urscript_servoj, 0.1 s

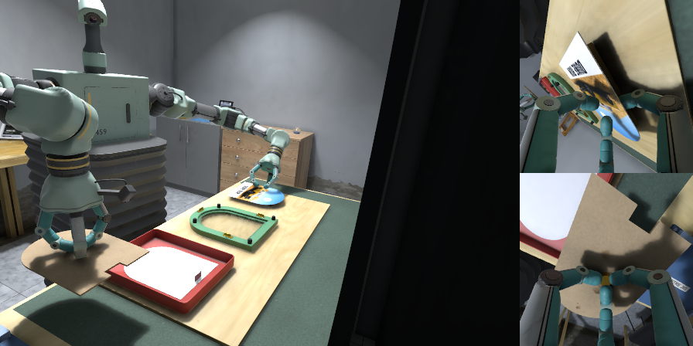R joints 112 54 -117 105 -108 93 -78, 474 -315 123, 0 0 -100, 14 -99 0, 12, tips 0 -15 132, 12 7 132, -12 6 132. L joints 32 76 -42 88 -82 86 70, 420 395 39, 10 -69 -72, -10 71 -70, 28, tips 0 25 132, 17 -10 133, -19 -10 133. Torso joints 334. Base. Camera 984 -554 443, -50 82 -30, 84 54 8
servoj([1.9566, 0.9424, -2.0501, 1.8409, -1.8764, 1.6187, -1.3664]) # right
rq_move(233) # right
set_thumb([0.000, -0.015, 0.132]) # right
set_index([0.012, 0.007, 0.132]) # right
set_middle([-0.012, 0.006, 0.132]) # right
servoj([0.5658, 1.3244, -0.7328, 1.5443, -1.4307, 1.4938, 1.2298]) # left
rq_move(205) # left
set_thumb([0.000, 0.025, 0.132]) # left
set_index([0.017, -0.010, 0.133]) # left
set_middle([-0.019, -0.010, 0.133]) # left
set_torso([0.334])
set_base([0.000, 0.000, 0.0000])

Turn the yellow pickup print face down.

servoj([1.9580, 0.9433, -2.0499, 1.8428, -1.8767, 1.6195, -1.3658]) # right
rq_move(255) # right
set_thumb([0.000, -0.006, 0.125]) # right
set_index([0.001, -0.002, 0.122]) # right
set_middle([-0.003, -0.001, 0.125]) # right
servoj([0.5421, 1.3224, -0.7225, 1.5092, -1.3756, 1.5037, 1.1689]) # left
rq_move(221) # left
set_thumb([0.000, 0.021, 0.132]) # left
set_index([0.013, -0.007, 0.133]) # left
set_middle([-0.014, -0.009, 0.133]) # left
set_base([0.000, 0.000, -0.0002])
